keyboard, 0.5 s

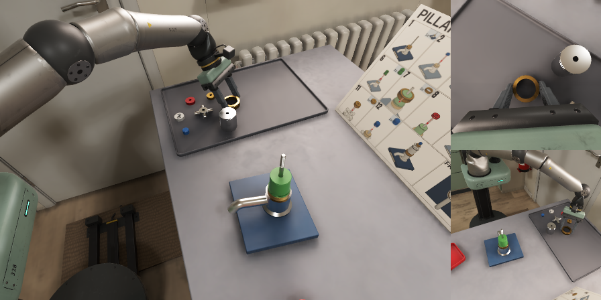R -28 508 631, 38 90 -24, -53 0 -85, 54. Base. Camera 530, -7 76 64, 100 9 0

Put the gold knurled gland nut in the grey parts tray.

> s1 z16
